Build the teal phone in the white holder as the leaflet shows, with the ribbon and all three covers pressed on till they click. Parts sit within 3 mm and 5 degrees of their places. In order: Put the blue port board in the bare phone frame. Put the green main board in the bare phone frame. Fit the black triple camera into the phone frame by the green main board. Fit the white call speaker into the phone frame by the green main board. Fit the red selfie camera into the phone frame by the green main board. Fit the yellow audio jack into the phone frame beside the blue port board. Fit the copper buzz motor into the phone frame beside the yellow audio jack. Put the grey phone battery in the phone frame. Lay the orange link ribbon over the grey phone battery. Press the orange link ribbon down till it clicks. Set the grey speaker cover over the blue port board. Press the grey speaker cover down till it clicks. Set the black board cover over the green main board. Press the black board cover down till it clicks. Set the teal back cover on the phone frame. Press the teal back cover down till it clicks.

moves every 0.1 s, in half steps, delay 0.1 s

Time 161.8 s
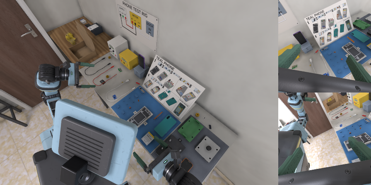C557 R494654277436534569576525559110e540704207 L426641369583549528507541409110e342680363

hold
R500494500e502490493 L499494498
R497478499e505468481 L497480499e503484501
R497460497502500499500e504446473 L497462497502500499500e503468501
R499450496501500497500e502436471 L497448497501500497500e497454499
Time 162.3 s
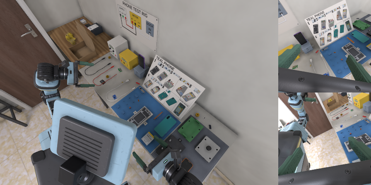C557 R494650277435534568576525560110e540701205 L425638369583549528507541409110e342679363

R499442498e500428477 L497440499e494444496
R500446500e498434477 L498446501e494444496
R500454500e494444479 L499456498e494452496
R500460500e491450478 L500460500e494456496
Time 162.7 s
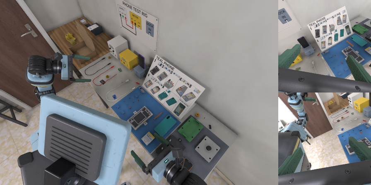C557 R493638277436534569576524560110e540686200 L425626368583548528507541409110e341667363

R501466502e489454476 L503466501e494460496
R503480503e487464471 L503480503e497472497
R506498504499500503500e491484478 L506498504499500503500e500490500
hold
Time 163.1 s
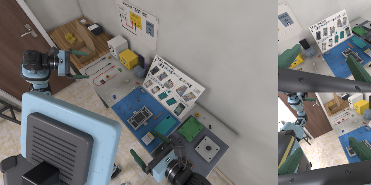C557 R493632277436534569576524560110e538676195 L425620368583548528507541409110e340659362

R503504501
hold
hold
B501501501
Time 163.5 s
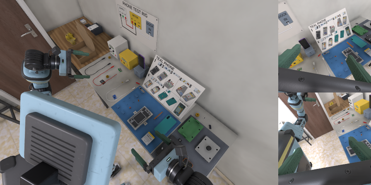C557 R494633277435534568576525560110e538676194 L426621369583549528507541409110e340659362

B504505509
L501500502 B510513521
B516521535
B521528545
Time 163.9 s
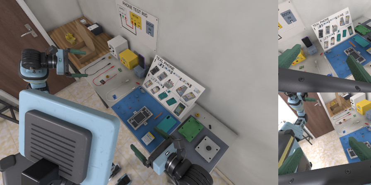C557 R493633284433533566574525563110e539676200 L420620372581549532510541410110e336659363

B523531549
B524532550
B521529546
B517523538
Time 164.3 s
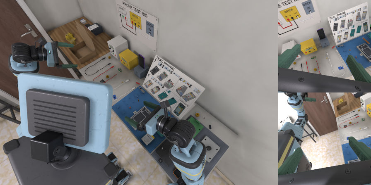C557 R485633310425534556565525572110e542676235 L402621389577549541522541411110e319659367

B512515525
B506506511
hold
hold
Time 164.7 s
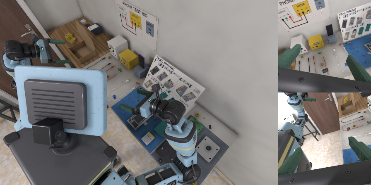C557 R478633325420534550559525577110e541676255 L389621397573549547529541413110e308659368

hold
hold
hold
hold
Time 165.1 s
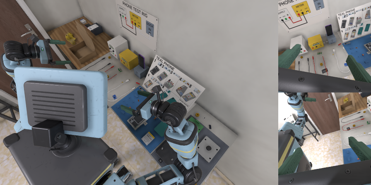C557 R479633324420534550559525577110e542676254 L390620396573549548529541413110e309659368

hold
hold
hold
E499500
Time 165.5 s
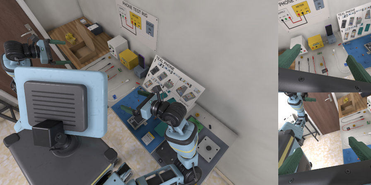C557 R479633324420534550559525577110e542676254 L390620396573549548529541413110e309659368

E483494
E454484
E422473
E402465
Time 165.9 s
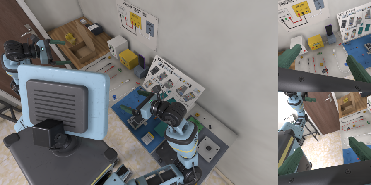C557 R479633324420534550559525577110e542676254 L390620396573549548529541413110e309659368

E402465
E423473
hold
hold
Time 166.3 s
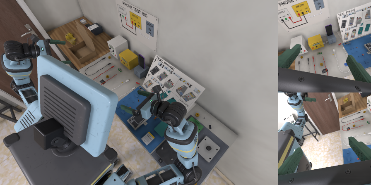C557 R479633324420534550559525577110e542676254 L390620396573549548529541413110e309659368

hold
hold
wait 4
L501502502
L501506504496500498500
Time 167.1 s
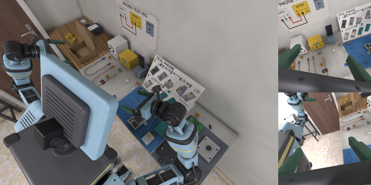C557 R479633324420534550559525577110e542676254 L390620396573549548529541413110e309659368

L503510508493500498500
L504516512490498497500
L507520515486498495500e509518508
L509524516484498495500e514518512
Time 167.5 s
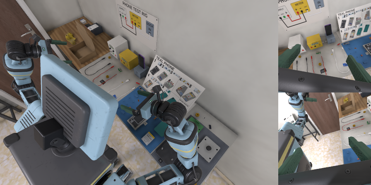C557 R479633324420534550559525577110e542676254 L391622397574550546530537412110e309660368

L513528518481498495500e514520512
L516534521480500493500e516522511
L519538521478500494500e517528512
L526542521475500494500e522528516
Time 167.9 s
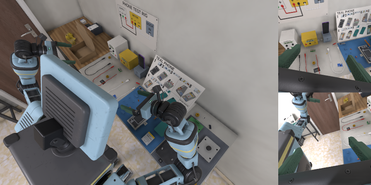C557 R479633324420534550559525577110e542676254 L393628401576553539532523408110e312665371

L532546519474500495500e526528518
L539550518471500495500e533530520
L544552515469500496500e536530521
L551556511468502497500e539528521
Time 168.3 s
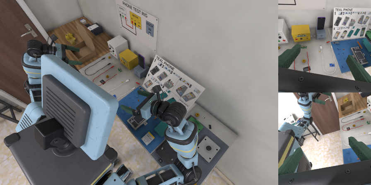C557 R479633324420534550559525577110e542676254 L400638405578557528532503405110e317671374

L558558506467504500500e543528523
L565558503468504501500e548526524
L572558496470504503500e554526524
L579558488469504506500e557520525
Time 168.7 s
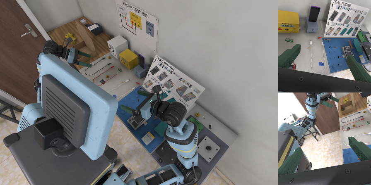C557 R479633324420534550559525577110e542676254 L413650407578562512530480407110e327677379

L583558480470506507500e558516524
L583556474473508511500e563512523
L586556467472508513500e565508523
L587554462477508515500e567504522
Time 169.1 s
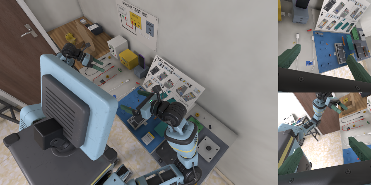C557 R479633324420534550559525577110e542676254 L430663403574567494528462412110e340681384

L586554455479508519500e570500520
L582550450483508521500e571494517
L577550446486506521500e569490515
L573550444490506523500e568486514
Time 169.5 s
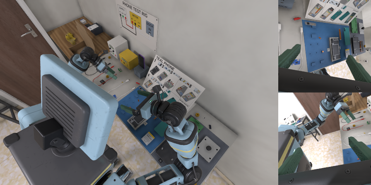C557 R479633324420534550559525577110e542676254 L449674393563575478529452417110e355681388

L565550443494506525500e568482511
L559546445497504525500e568478506
L553546447499504526500e566476505
L545546451502504526500e562472503
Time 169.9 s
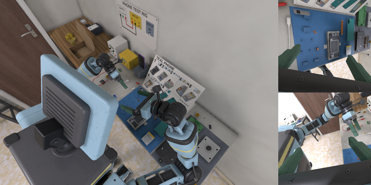C557 R479633324420534550559525577110e542676254 L463685381547584472535454418110e370678390

L537546457505502526500e558472501
L531540461508500524500e554468499
L525540466510500523500e552470496
L519536473511500522500e548470494
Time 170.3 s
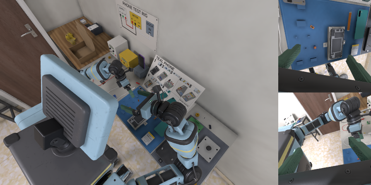C557 R479633324420534550559525577110e542676254 L472695372529593475542465416110e383671390

L515534481513498520500e545470493
L512532486515498519500e540470493
L509528488513498518500e537472492
L505524494514496515500e530474493
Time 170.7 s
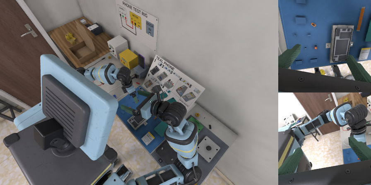C557 R479633324420534550559525577110e542676254 L475702367514598485547480414110e393665389

L503522498512496513500e525478493
L503514500511498512500e522480493
L501514502509498508500e518484494
L501510502509498506500e514486495
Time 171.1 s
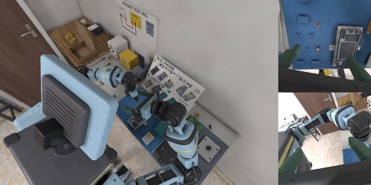C557 R479633324420534550559525577110e542676254 L476707367504600494551493414110e399660387

L500508500506498505500e512490496
L500506500504498505500e508494497
hold
hold
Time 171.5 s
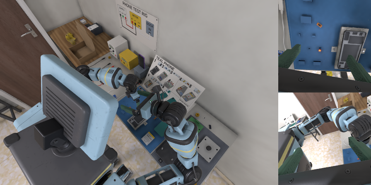C557 R479633324420534550559525577110e542676254 L476709367500600499552499415110e401658386

hold
hold
L486506508500500500460
L468512517502500499460
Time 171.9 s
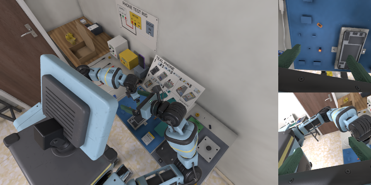C557 R479633324420534550559525577110e542676254 L476709367500600500553500415110e402658386

L446520528503500500460
L429524539501502502460
L418530545500502500460
L417530546500500500460
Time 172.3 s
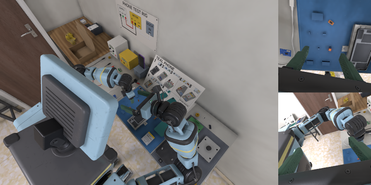C557 R479633324420534550559525577110e542676254 L466713373500600501552501415066e391660390

L417530546501500502470
L417530546
L415532547
L417532546e415504497
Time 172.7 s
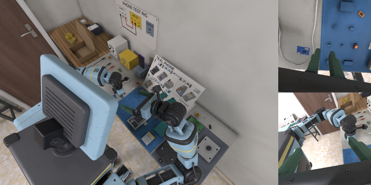C557 R479633324420534550559525577110e542676254 L448719383500600501552501415021e372663393

L425536540501500502500e425500494
L438536534e441506492
L460532523
L480522510
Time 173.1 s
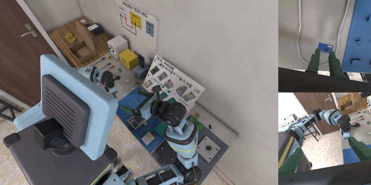C557 R479633324420534550559525577110e542676254 L432727392499600501552502415021e356664392

L492510503
hold
L500500500
hold
L500502500500500500497
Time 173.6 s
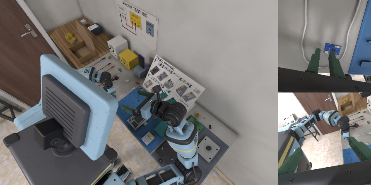C557 R479633324420534550559525577110e542676254 L429730393499600501552502415021e353665391

L503508498
L506516495500498500497
L506520495
L504520495500498500500
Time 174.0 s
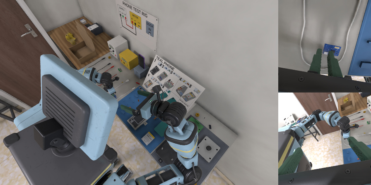C557 R479633324420534550559525577110e542676254 L430732393499600502552502415015e354666391

L502516496
L502508499
L500504500
hold
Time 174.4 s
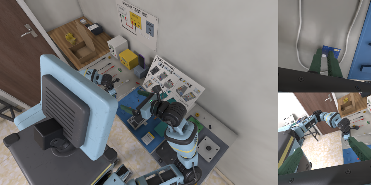C557 R479633324420534550559525577110e542676254 L430734392499600502553502415015e355667391

L500504500500500500497
hold
L498504501500500500497
hold
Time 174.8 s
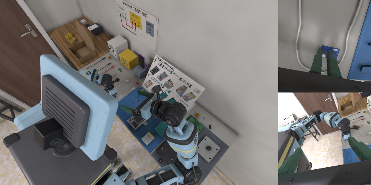C557 R479633324420534550559525577110e542676254 L431734392499600502553502415009e355667391

L498504501500500500497
hold
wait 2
L500498500
L502490496
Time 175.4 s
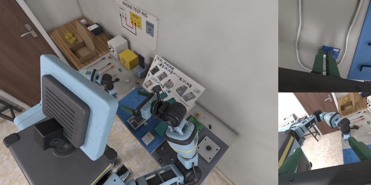C557 R479633324420534550559525577110e542676254 L431734392500600501553501415008e355667391

L514470479500498500500
L527454462
L544456442500496500500
L554472426500494500500
